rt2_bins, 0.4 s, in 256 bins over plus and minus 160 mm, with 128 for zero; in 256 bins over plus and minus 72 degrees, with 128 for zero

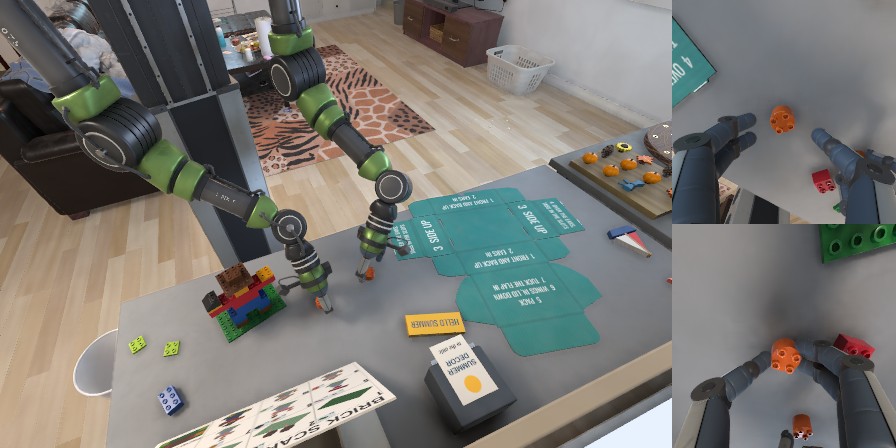R 395 58 21, 1 10 -99, -100 10 0, 23, tips 0 -20 144, 12 20 146, -12 20 146. L 395 205 48, -10 -5 -99, 46 -89 0, 60, tips 0 39 146, 12 -38 147, -12 -38 147. Base. Camera 783 -97 735, -60 33 -73, 54 84 -6

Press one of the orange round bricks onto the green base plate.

0 124 128 146 129 128 126 238 128 129 127 128 126 128 128 126 128 128 128 128 128 128 128 133 128 128 128 128 128 128 128 128 128 128 128 128
